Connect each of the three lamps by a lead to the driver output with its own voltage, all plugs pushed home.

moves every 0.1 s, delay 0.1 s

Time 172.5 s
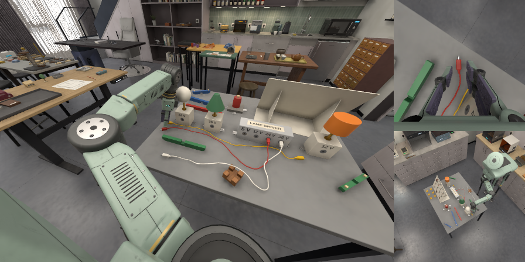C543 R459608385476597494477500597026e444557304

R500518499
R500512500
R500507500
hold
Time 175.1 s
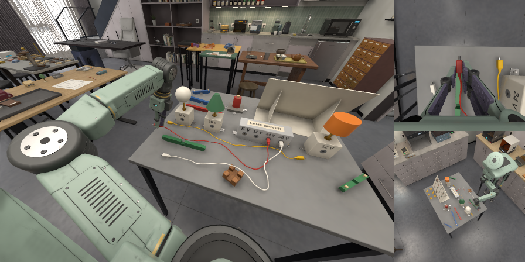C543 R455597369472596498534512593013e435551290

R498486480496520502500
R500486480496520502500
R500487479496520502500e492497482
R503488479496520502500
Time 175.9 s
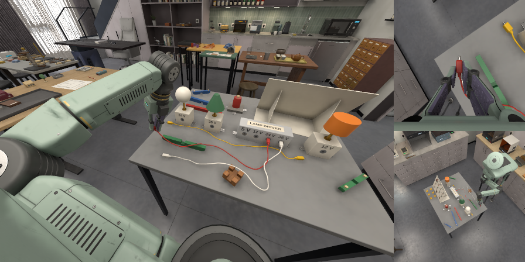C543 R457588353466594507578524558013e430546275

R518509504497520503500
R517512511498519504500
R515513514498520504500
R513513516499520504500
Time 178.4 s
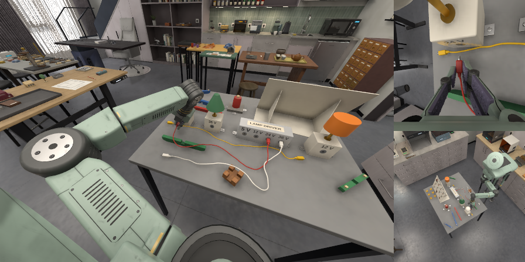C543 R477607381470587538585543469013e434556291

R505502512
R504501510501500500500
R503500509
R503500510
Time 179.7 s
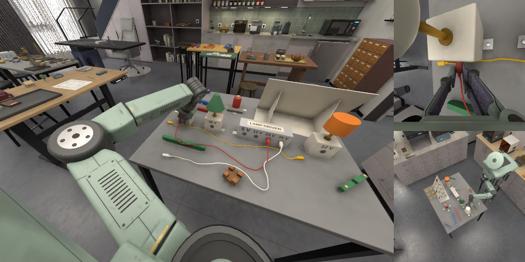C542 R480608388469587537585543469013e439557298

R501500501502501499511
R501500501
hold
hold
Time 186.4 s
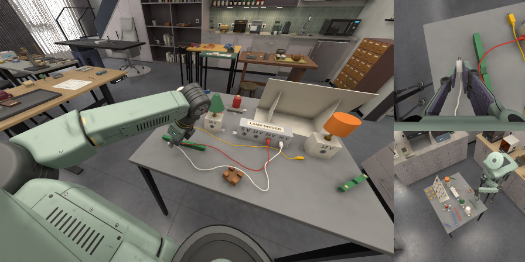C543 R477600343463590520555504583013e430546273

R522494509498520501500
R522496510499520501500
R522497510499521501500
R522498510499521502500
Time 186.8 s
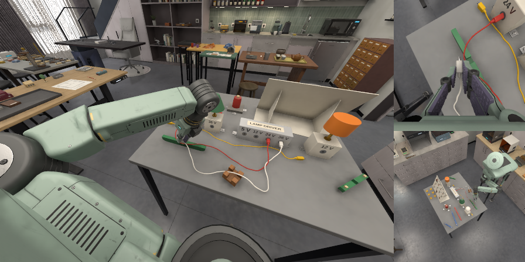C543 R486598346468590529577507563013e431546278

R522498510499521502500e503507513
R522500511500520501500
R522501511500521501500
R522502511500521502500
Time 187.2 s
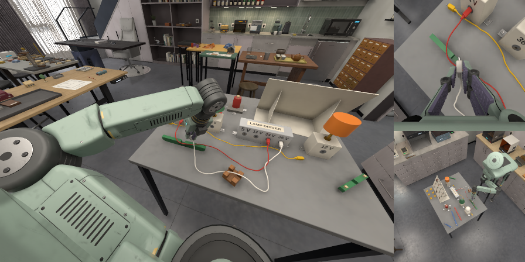C543 R495597351476590536592510538013e432548283

R521502511500520502500
R521504512500520502500
R521505512500520501500
R520506512500521502500
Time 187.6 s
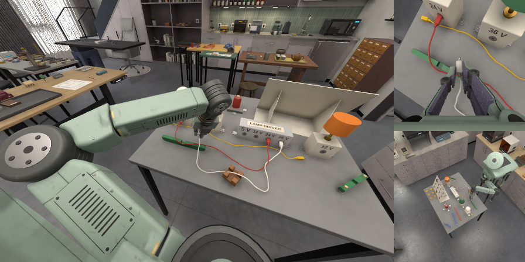C543 R504598355484590541599513510013e434551288

R519507513500521502500
R517509513500520502500
R515510512501519501500
R510509510501514501500
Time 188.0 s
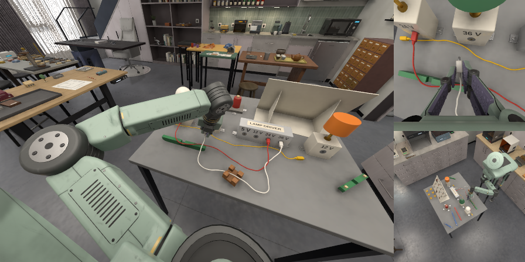C543 R511601361494590544597516481013e435555292

R505507507500509500500
R502503503500505500500
R501501501
hold
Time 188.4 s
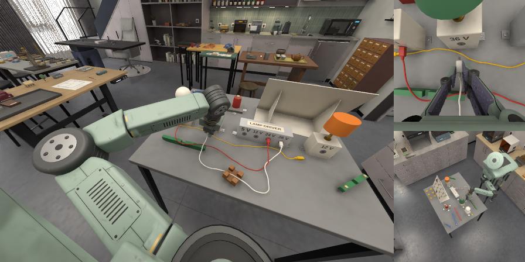C543 R514604364500589545593516467013e435558293

R500500500
hold
hold
R501501503
R503503506
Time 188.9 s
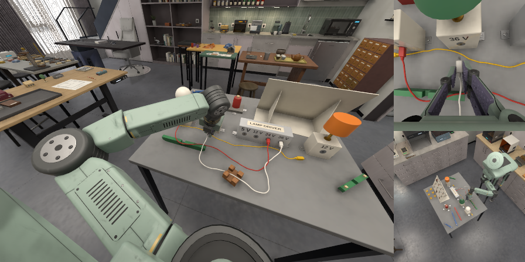C543 R514604364500589545593517467013e435558293

R506505511501500500500
R507507514
R506506514501500500500
R505504512
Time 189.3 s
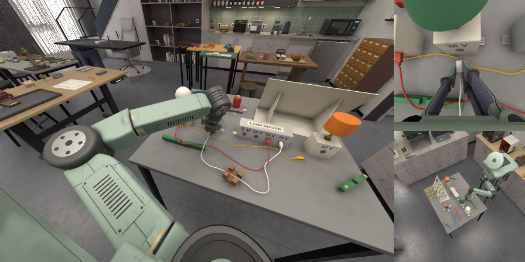C543 R517606368500589546593517467013e437559297

R504501510
R504500509
R504500510
R504500511501500499500
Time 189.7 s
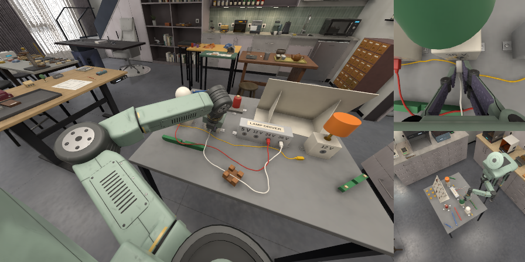C543 R518607372500589546593517467013e439559300

R504500510
R503500508
R503500508
hold
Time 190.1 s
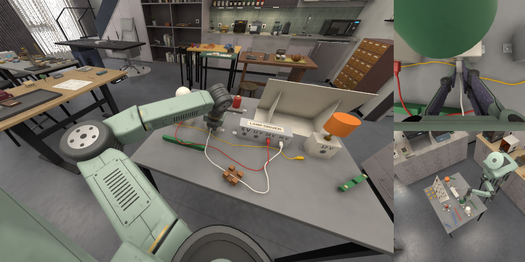C542 R519607374500589545593517467013e441560302

hold
R502500506
R502500504
R501500502
R501500501502500499511
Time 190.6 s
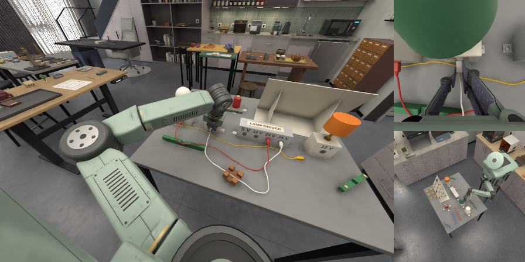C542 R519607374500589545593517467013e441559301

R501500500
hold
R500500500
hold
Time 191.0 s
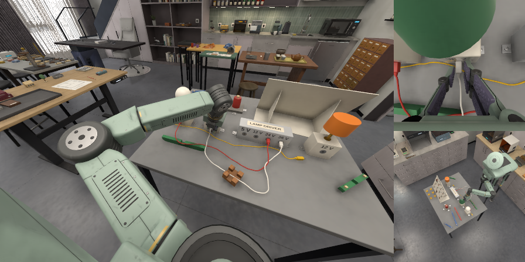C543 R519607374501589546593517467023e440560301

hold
R500497498500501500511
R500493494
R505487488500503500500
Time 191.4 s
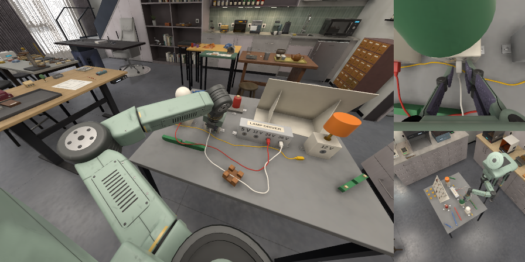C543 R519607373501589546593516467028e440560300

R512484481500506499500
R524484476499511499500
R535485473499516498500
R545489474498519498500
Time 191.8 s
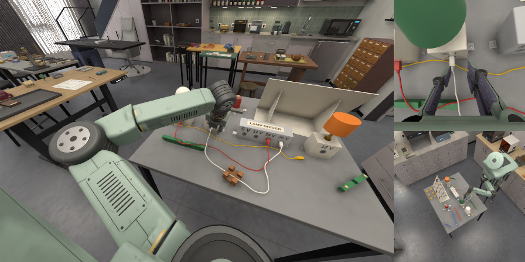C543 R524601366506589546590516459035e439557299

R552493474498520498500
R555496477498520498500
R557496478498521497500
R555498480498520497500
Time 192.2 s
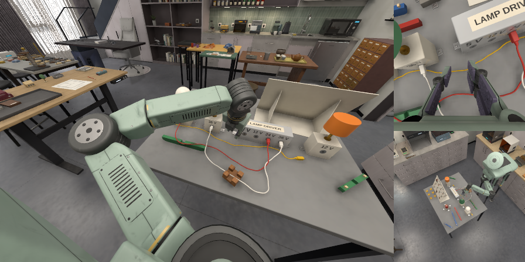C543 R544597356520589540575512435035e446557306

R556499480498520498500e532507528
R557500481497521498500
R556500482497520498500
R556501483497520498500
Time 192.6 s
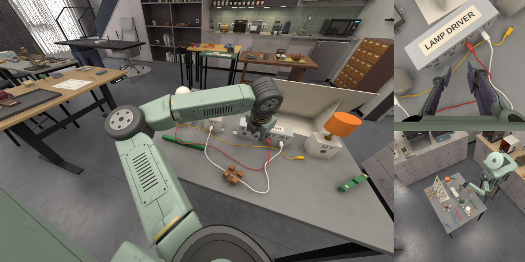C543 R567596348533590530554508416035e459558318

R558503483498521498500
R558506484498521498500
R556508485497520499500
R550511488497518499500
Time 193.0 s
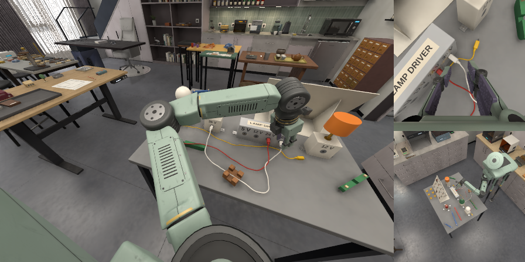C543 R590597341541590515528504404035e477561327

R543513491498517499500
R530512495499512499500
R518509498499508499500
R508505500
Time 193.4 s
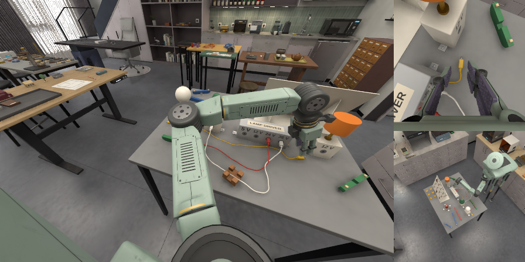C543 R608602337543590502505500400035e493565333

hold
hold
hold
hold
R500509500500502500491
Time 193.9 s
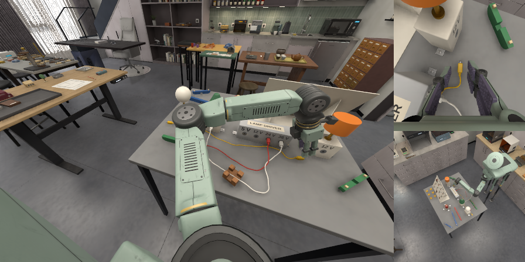C543 R610603337544590501502500400035e495567333

R500518499500504500500
R500523499500504500500
R500521499
R499517499500501500500
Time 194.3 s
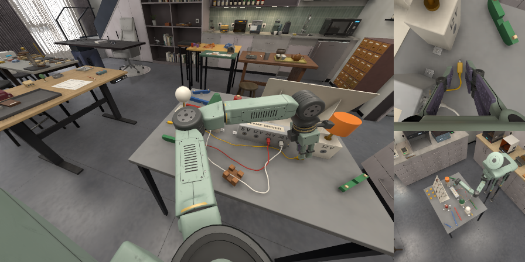C543 R610609337544590499498500400026e494570333

R499512499
R500507500
hold
hold
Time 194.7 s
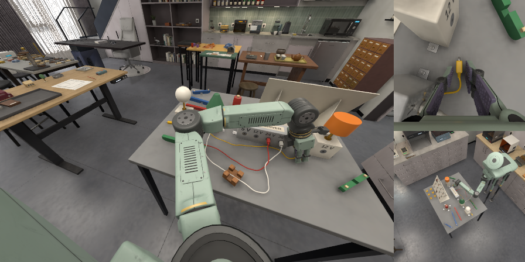C543 R610614336544590498497500400026e494573334

R500500500500500500473
hold
hold
hold
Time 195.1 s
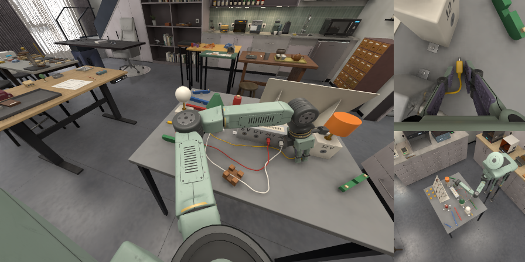C543 R610614336544590498497500400021e494573334

hold
hold
hold
hold
R499496499
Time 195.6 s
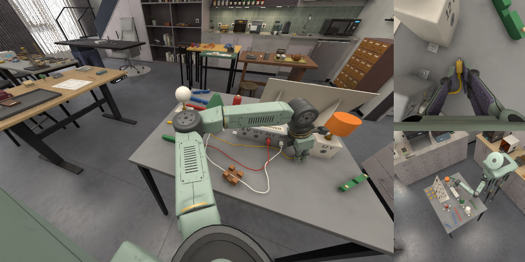C543 R610614336544590498497500400013e494573334

R499491497
R499484495
R500479492
R503474489
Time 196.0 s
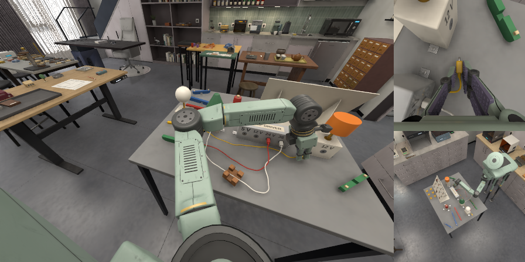C543 R610610335544590498497500400013e494571333

R508472485
R515471481
R521473479500501500500
R528474476500501499500
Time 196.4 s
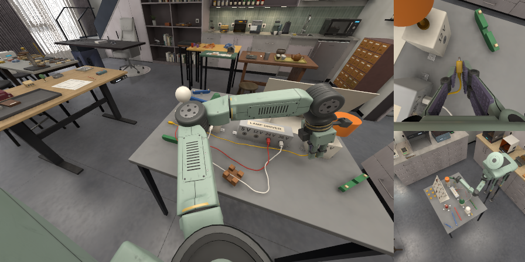C543 R614599329544590498497500400013e498565333

R533477473
R538480470e539487497
R541482468501500498500
R545483466
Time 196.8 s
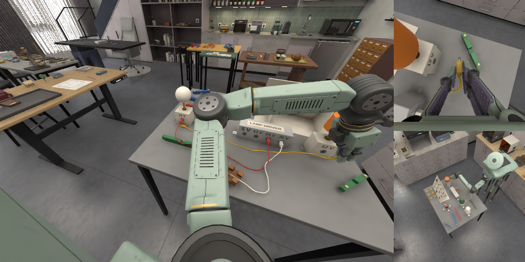C543 R628590317545590498496500400013e511558332

R546484465500499498500
R547486464499498498500
R546488464499497498500
R545490464499496498500
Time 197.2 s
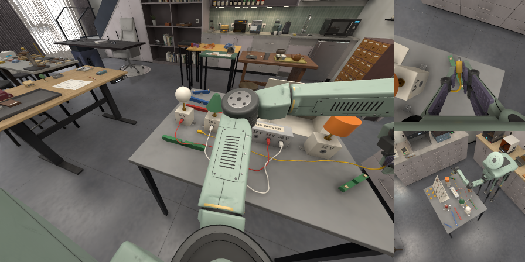C543 R647584303546589499498500400013e531552327

R540492466498494497500
R536493468498493497500
R531493471498493498500
R524494473498492498500
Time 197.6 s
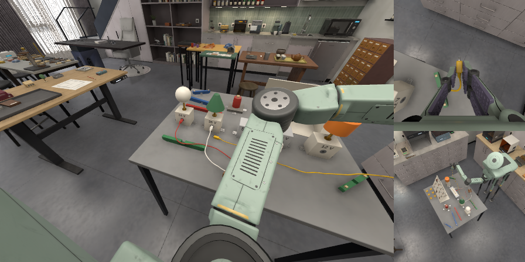C543 R663580289549587500506497400013e548548319

R516495477497492498500e520502488
R506496484497491498500e512509496
R497496490496491499500e505506500
R486496496497490499500e492498505
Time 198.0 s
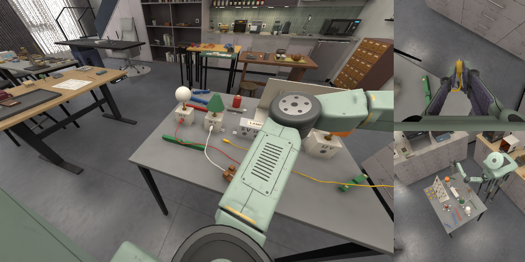C543 R668578281550586503518493402013e557548314

R477497501497490500500
R469498506496489500500
R464499511495489500500e472505518
R459501516496489500500e471514521
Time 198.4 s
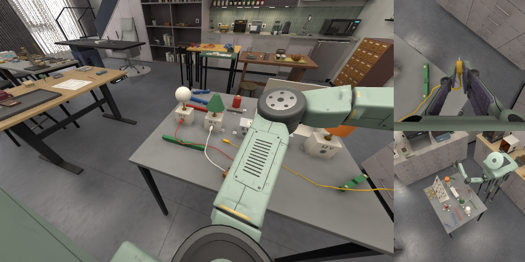C543 R658577282551586506532488406013e551546317

R457503520496488500500
R456505524496487500500
R457507525495487500500
R461510527495486500500
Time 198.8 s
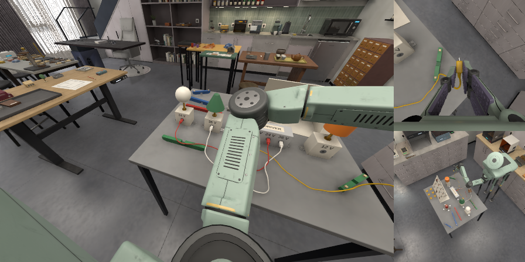C543 R641578290551586510547482414013e536550325

R465513529495485500500
R472516529496484499500
R479518529496483499500
R486521529496483499500e480512506
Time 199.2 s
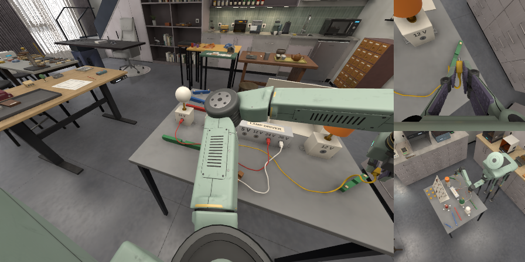C543 R627584301549586515564476428013e520553330

R492523528497483498500e487513505
R497524527497483498500
R500523525498483498500
R503522523498484498500
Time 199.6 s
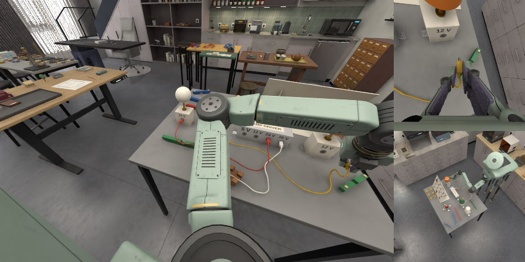C543 R625593313547585522579470446013e514558332

R506521520498486498500
R507519517499488498500
R507516514499490498500
R506511510499493498500
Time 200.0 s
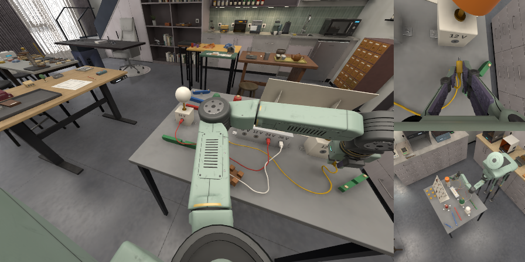C543 R627602321544585529587467463013e515561333

R504507507500496499500
R502503503500498500500
R500501501
hold
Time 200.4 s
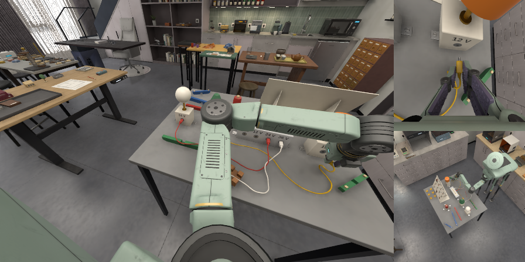C543 R628604323544585531589466468013e516563333

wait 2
R501501503
R503503506501500500500
R504506511
R505507514501500499500
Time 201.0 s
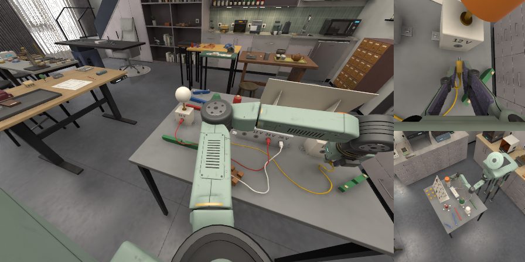C543 R629605324544584531589466468013e517563333

R505505514501500499500
R505503512
R504502510
R503501509
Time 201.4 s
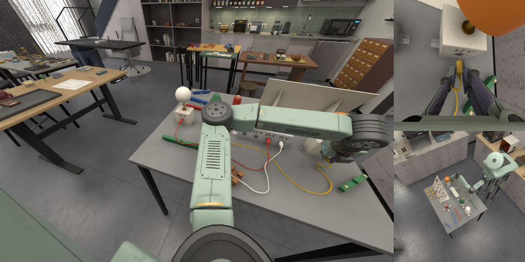C543 R631607330544584532588466468013e517565333

R503500510
R504500511
R504500510
R504500509
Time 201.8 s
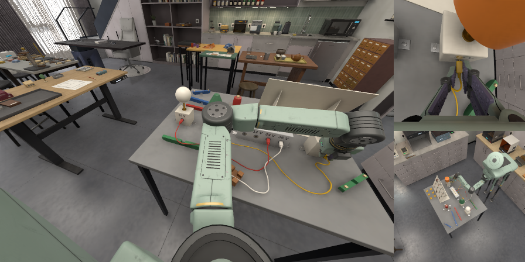C543 R632607333544584532589466468013e517565334

hold
R503500508502499499500
hold
hold
R503500506
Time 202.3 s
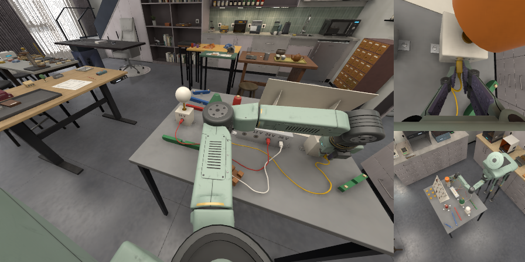C542 R632607333543585531589467468013e518565334

R502500505
R501500503
R501500501501499499511
hold
R500500500501500499500
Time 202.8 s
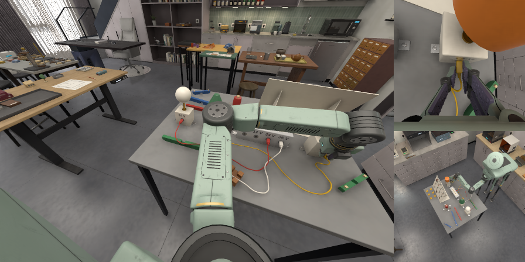C543 R632607333543584532589466469015e518565333

hold
hold
hold
R498495498500500500511
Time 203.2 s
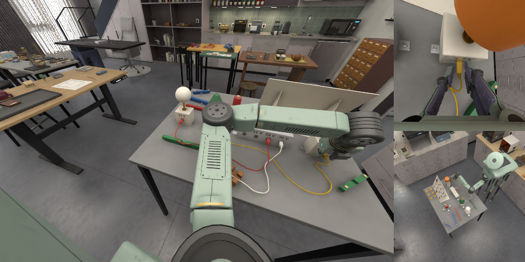C543 R632607333544584533589466468024e517565333

R493490496500499500500
R483484494500495501500
R473481496501491502500
R463483502501486504500
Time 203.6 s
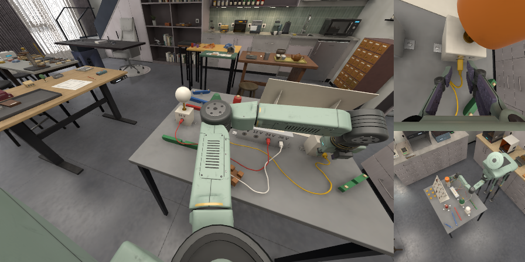C543 R629604332543584534589466471035e515563333

R456488508500482505500
R453492513500480505500
R451494515500479506500
R452496516499480506500
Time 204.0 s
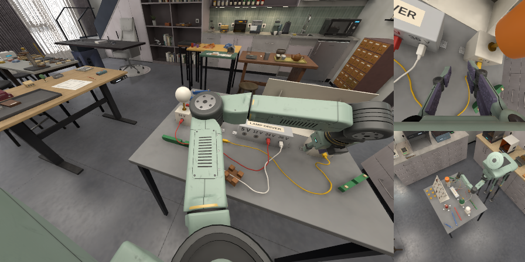C543 R612598334529585543595471492035e507556332

R452496516499479506500
R452497517499479505500
R452497517499479505500
R451498517498479505500
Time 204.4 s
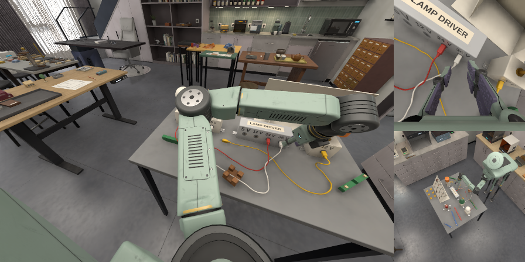C543 R593596340510587548596478519035e498551330

R452498517497480505500
R453499517497480505500
R452500518497479505500e479499494
R453501518497479505500
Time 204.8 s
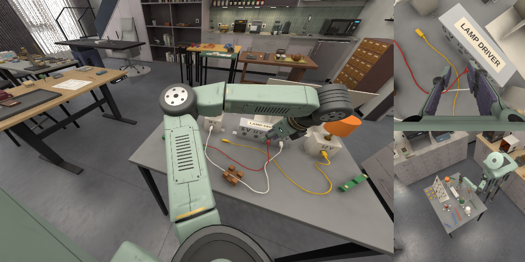C543 R573595347492589545587485546035e488548327

R453502518497480505500
R454503517497480504500
R454505517496480504500e480493490
R455508517496480503500e481488488
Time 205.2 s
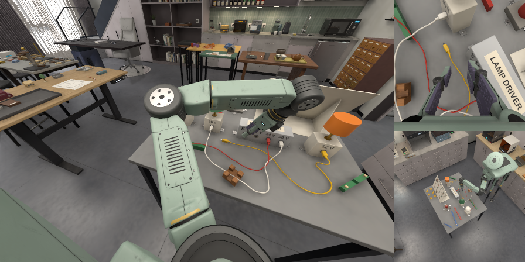C543 R554596354475590536572492569035e480548324

R457510516496480503500e484492490
R468512511497484502500
R480512507498490501500
R491507504499495501500
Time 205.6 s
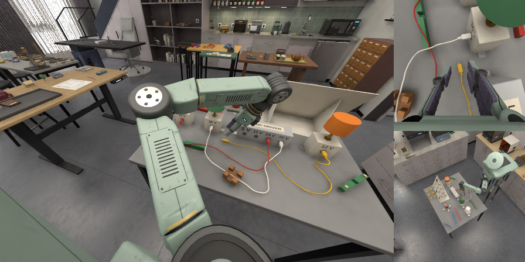C543 R537600360463590523550499586035e473546321

hold
hold
hold
hold
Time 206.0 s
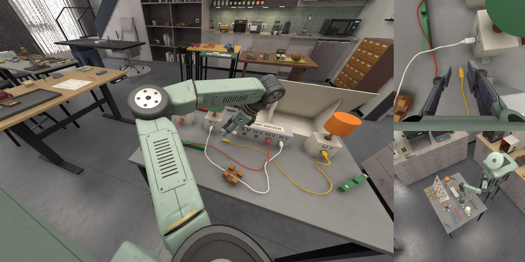C543 R535601361462590520547500589035e472547321

R503505500500497500487
R506511500500494500500
R510519500500491500500
R511523500500490500500
R509523500500493500500
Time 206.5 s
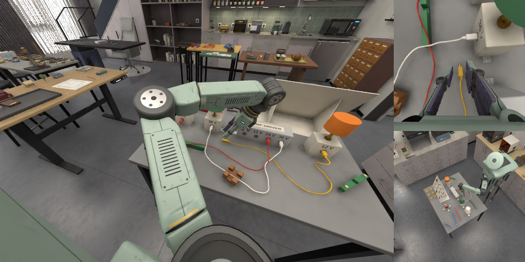C543 R537606361460590517540500592024e475548323

R505519500500496500500
R502513499
R500509500
hold
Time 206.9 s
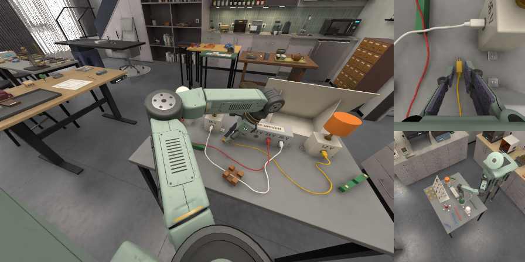C543 R539614361459590514533500594022e479552325

R500502500
R500501500500500500478
hold
hold
